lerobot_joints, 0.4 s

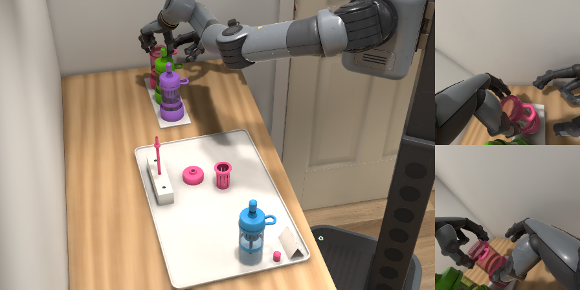R joints 8 7 -16 84 25 -12 65, 676 -99 99, 51 82 -25, 85 -52 0, 76, tips 17 1 124, 28 93 125, 6 93 125, -13 40 67. L joints 68 22 -74 64 45 -52 53, 721 -29 134, 0 -1 -100, -97 25 0, 63, tips 16 -5 123, 27 -84 125, 6 -85 124, -13 -42 57. Torso joints 770. Camera -85 1511 1183, 28 -72 -64, -93 -37 0
{"right_j1.pos": 8.4, "right_j2.pos": 6.7, "right_j3.pos": -15.7, "right_j4.pos": 83.5, "right_j5.pos": 24.9, "right_j6.pos": -11.6, "right_j7.pos": 64.6, "right_grip.pos": 79, "right_thumb_x.pos": 17.1, "right_thumb_y.pos": 0.7, "right_thumb_z.pos": 123.8, "right_index_x.pos": 27.8, "right_index_y.pos": 93.1, "right_index_z.pos": 125.0, "right_middle_x.pos": 5.6, "right_middle_y.pos": 93.3, "right_middle_z.pos": 125.0, "right_ring_x.pos": -13.1, "right_ring_y.pos": 40.2, "right_ring_z.pos": 66.7, "left_j1.pos": 68.1, "left_j2.pos": 21.7, "left_j3.pos": -74.2, "left_j4.pos": 63.6, "left_j5.pos": 44.8, "left_j6.pos": -51.6, "left_j7.pos": 53.2, "left_grip.pos": 65, "left_thumb_x.pos": 16.0, "left_thumb_y.pos": -5.2, "left_thumb_z.pos": 123.4, "left_index_x.pos": 27.0, "left_index_y.pos": -84.2, "left_index_z.pos": 125.0, "left_middle_x.pos": 5.6, "left_middle_y.pos": -84.9, "left_middle_z.pos": 124.5, "left_ring_x.pos": -13.4, "left_ring_y.pos": -41.6, "left_ring_z.pos": 57.3, "t1.pos": 770.2}

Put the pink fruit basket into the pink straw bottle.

{"right_j1.pos": 8.4, "right_j2.pos": 6.7, "right_j3.pos": -15.7, "right_j4.pos": 83.5, "right_j5.pos": 24.9, "right_j6.pos": -11.6, "right_j7.pos": 64.6, "right_grip.pos": 80, "right_thumb_x.pos": 17.2, "right_thumb_y.pos": 0.7, "right_thumb_z.pos": 123.7, "right_index_x.pos": 28.2, "right_index_y.pos": 93.3, "right_index_z.pos": 125.0, "right_middle_x.pos": 5.6, "right_middle_y.pos": 93.5, "right_middle_z.pos": 125.0, "right_ring_x.pos": -13.3, "right_ring_y.pos": 40.2, "right_ring_z.pos": 66.8, "left_j1.pos": 68.4, "left_j2.pos": 22.1, "left_j3.pos": -73.8, "left_j4.pos": 64.4, "left_j5.pos": 45.0, "left_j6.pos": -52.2, "left_j7.pos": 53.2, "left_grip.pos": 69, "left_thumb_x.pos": 17.0, "left_thumb_y.pos": -5.4, "left_thumb_z.pos": 123.4, "left_index_x.pos": 27.7, "left_index_y.pos": -87.9, "left_index_z.pos": 125.0, "left_middle_x.pos": 5.6, "left_middle_y.pos": -87.8, "left_middle_z.pos": 124.5, "left_ring_x.pos": -13.3, "left_ring_y.pos": -40.9, "left_ring_z.pos": 65.7, "t1.pos": 770.2}
